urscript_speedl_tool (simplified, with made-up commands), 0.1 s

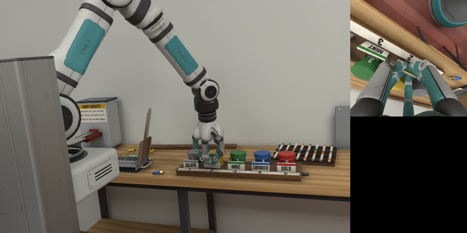R 87 373 1138, 2 98 18, -74 -11 67, 9, tips 0 -13 145, 7 -3 142, 8 8 144, -8 11 145, -14 -3 145. Base. Camera 427, -2 18 98, 100 9 0

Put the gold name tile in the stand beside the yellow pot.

speedl(in_tool([0.008, -0.007, 0.002, 0.00, 0.03, 0.00]), a=5)
rq_move(255)
set_thumb([0.000, 0.000, 0.000])
set_index([0.000, 0.000, 0.000])
set_middle([0.000, 0.000, 0.000])
set_ring([0.000, 0.000, 0.000])
set_little([0.000, 0.000, 0.000])
set_base([0.000, 0.000, 0.00])
